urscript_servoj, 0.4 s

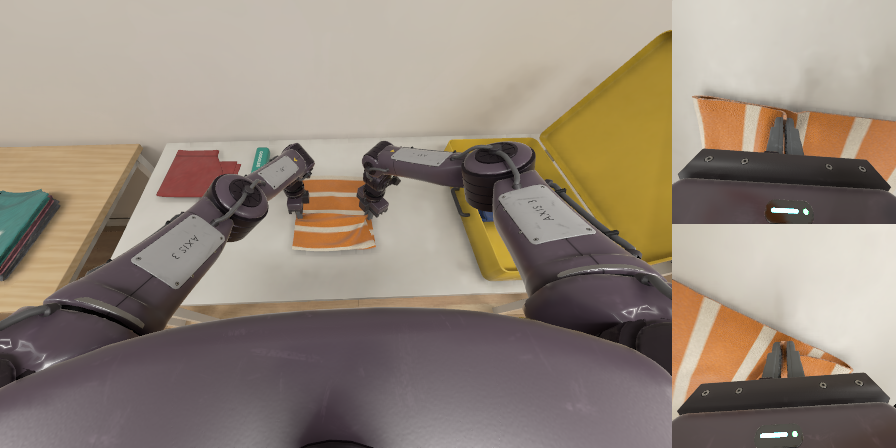R joints 75 14 -115 51 -59 6 10, 562 -149 33, -2 0 -100, -85 -53 2, 7. L joints 68 -10 -135 14 -59 35 40, 583 109 27, -10 -1 -99, 99 0 -10, 3. Torso joints 834. Base. Head -3 60. Camera 125 -4 747, 49 -3 -87, -5 -100 0
servoj([1.3036, 0.2416, -2.0134, 0.8901, -1.0241, 0.1024, 0.1713]) # right
rq_move(238) # right
servoj([1.1944, -0.1731, -2.3623, 0.2371, -1.0379, 0.6106, 0.6903]) # left
rq_move(249) # left
set_torso([0.834])
set_base([0.000, 0.000, 0.0000])
set_head([-0.0520, 1.0479])

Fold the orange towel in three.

servoj([1.3083, 0.2060, -2.0731, 0.8283, -0.9833, 0.1567, -0.0085]) # right
servoj([1.1945, -0.1734, -2.3655, 0.2375, -1.0391, 0.6116, 0.6911]) # left
rq_move(255) # left
set_base([0.000, 0.000, 0.0002])
